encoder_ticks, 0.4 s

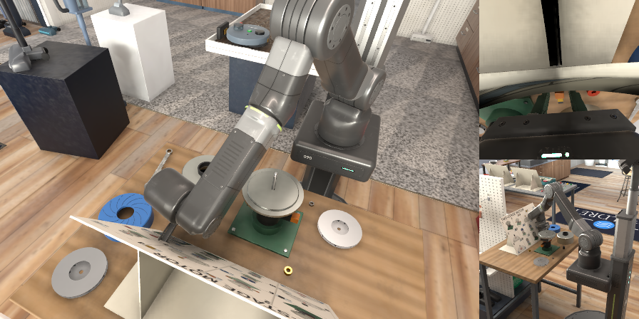R joints 18 62 65 -7 72 -15, 552 -257 18, -34 -1 -94, 1 -100 0, 38. Torso joints 453. Base. Camera 870 -35 614, -67 -26 -69, -40 92 4
2256,2752,2790,1971,2866,1872,38,453,0,0,2048

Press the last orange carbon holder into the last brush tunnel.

2256,2752,2791,1971,2865,1872,0,453,0,0,2048
